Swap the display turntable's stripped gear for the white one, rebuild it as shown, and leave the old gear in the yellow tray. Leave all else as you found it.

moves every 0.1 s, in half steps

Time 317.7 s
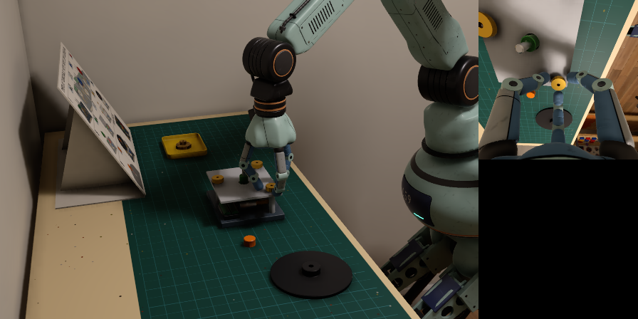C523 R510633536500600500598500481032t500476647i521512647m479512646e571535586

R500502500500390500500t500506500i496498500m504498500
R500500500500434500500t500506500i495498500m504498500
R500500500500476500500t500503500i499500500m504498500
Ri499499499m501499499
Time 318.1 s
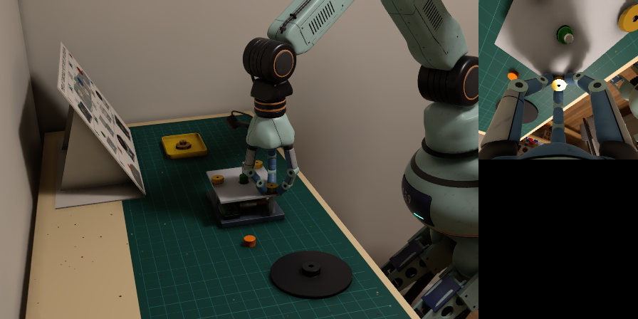C523 R510633536500600500590500544022t500482647i517510647m483510647e571535586

Rt500507497i492494496m508495496
R502502501500508500500t500512494i485491492m514492492
R502500501500550500500
R500500500500594500500t500512494
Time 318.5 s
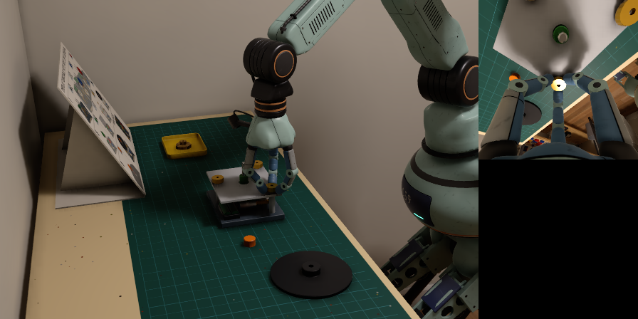C523 R510634536500600500596500529020t500483647i516509646m484509646e571534586

R500500500500614500500t500513493i484492491m515492492
R502500501500620500500t500514493i482490490m517491491
R501500498502620501500t500515492i481490489m518490490
R501498498502616501500
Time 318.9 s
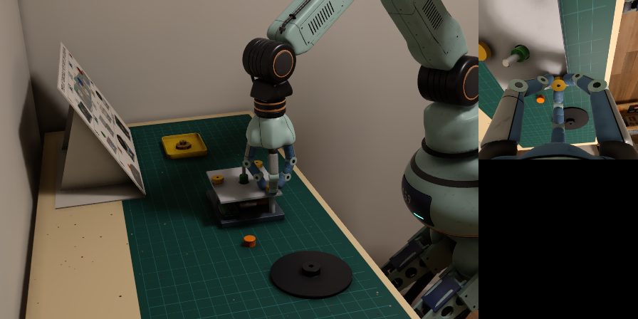C523 R510634536500600500584500445019t500483646i516509646m485509646e571535586

R501498498500618500500m517490490
R501498498500618500500
R501498498502620501500
R501498498502620501500
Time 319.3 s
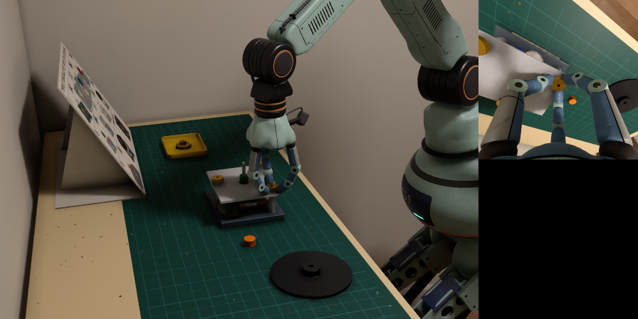C523 R510634536500600500511500401019t500483646i515509646m485509646e571535586

R501498498499620502500
R498498499499618502500
R498498499502616501500
R498498499502620501500
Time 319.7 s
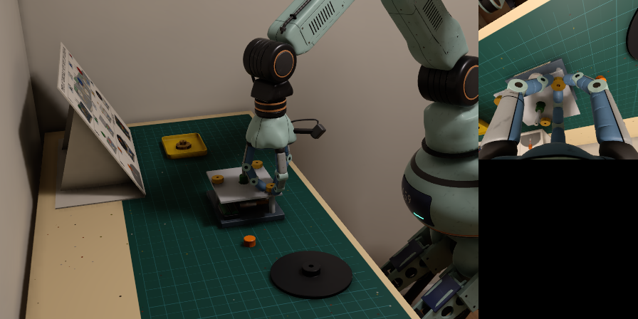C523 R510634536500600500430500429019t500483646i515509646m485509646e571535586

R498498499500620500500
R500498500499616502500
R500498500500618503500
R498498499502620501500
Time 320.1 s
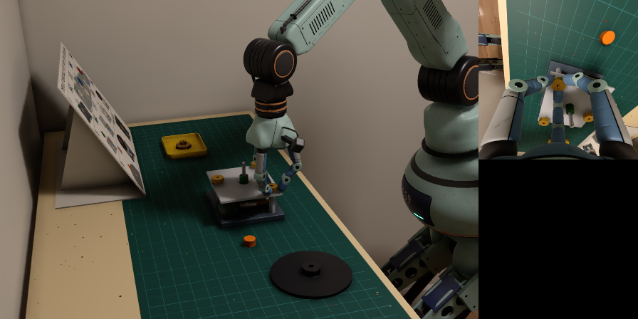C523 R510634536500600500401500512019t500483646i515509646m484509646e571534586

R498498499500616500500
R500498500500618500500i483490490
R500498500502618501500
R500498500502618501500
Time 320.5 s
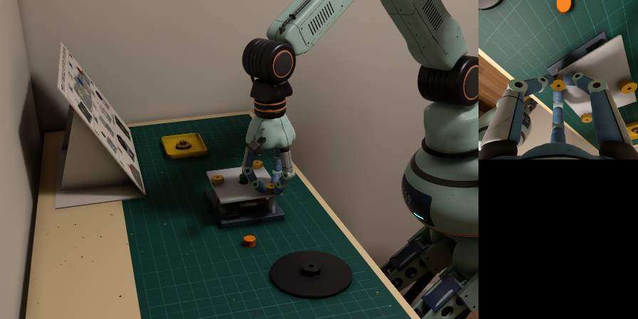C523 R510634536500600500447500585019t500483646i515509646m484509646e571535586

R500498500500618503500
R500498500500618503500t500512495i487492493m514492493
R500498500502618501500t500504498i495497498m505497498
R500498500500610500500t500499500i501501500m499500500
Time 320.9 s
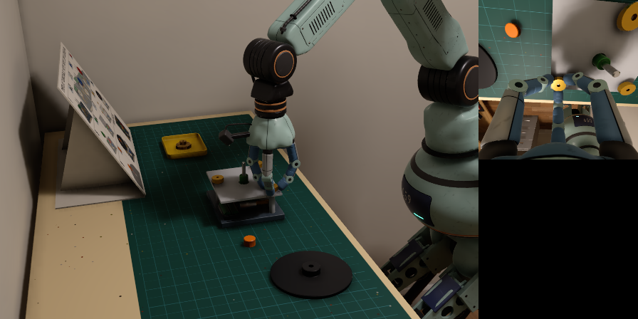C523 R510634536500600500532500595020t500483646i516509646m484509646e571535586

R500498500500568500500t500497500i502502500m497501500
R500500500500524500500t500496500i502502500m497501500
Ri501501499
hold
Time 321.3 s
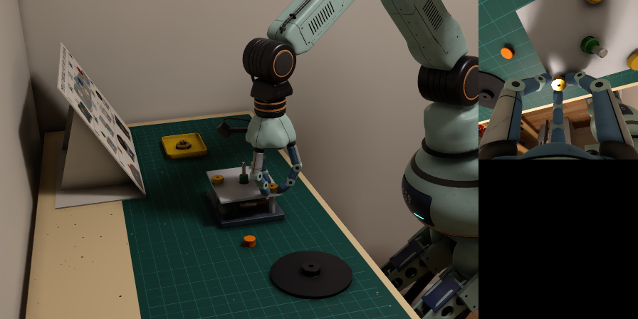C523 R510634536500600500559500581027t500479647i518511646m481511646e571535586

R502500501500492500500t500499500i501500500
R502498501500450500500t500499500
R500498500500406500500
R498500499500386500500t500499500m499501500
